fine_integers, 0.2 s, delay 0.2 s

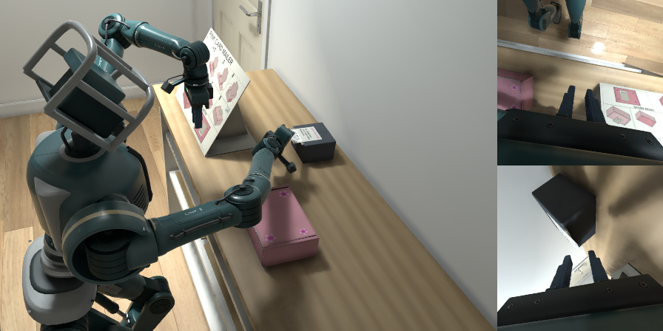R 635 235 89, 63 69 -35, -51 3 -86, 31. L 341 223 210, 0 0 -100, 2 100 0, 20. Base. Camera 73 -940 989, 27 74 -62, 95 -32 4
63510,23484,8859,-16290,10489,-2235,3128,34089,22275,21040,-284,-31402,-44,2038,0,0,0

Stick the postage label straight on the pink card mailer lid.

65870,25113,8460,-16297,10466,-2243,2162,34070,22292,21061,-281,-31405,-32,2038,-12,-24,-1
